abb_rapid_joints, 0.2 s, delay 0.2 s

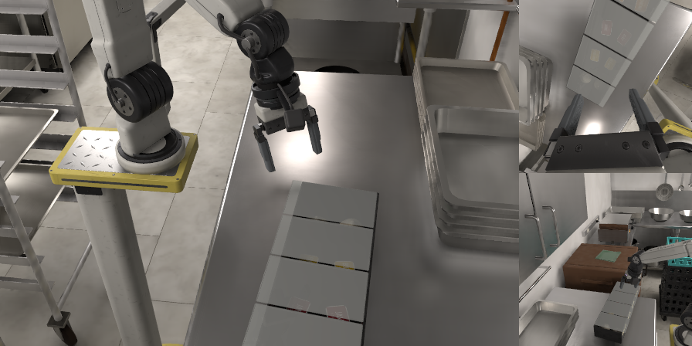R joints 29 -13 131 0 45 -145, 399 -158 1159, 25 -14 -96, -87 -46 -16, 68. Camera 431 -791 1640, -10 77 -63, 99 12 -1
MoveAbsJ [28.6,-12.7,130.7,-0.2,45.2,-144.9], vmax, fine, tool0;
g_MoveTo 68.0;

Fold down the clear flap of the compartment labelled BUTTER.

Stop;
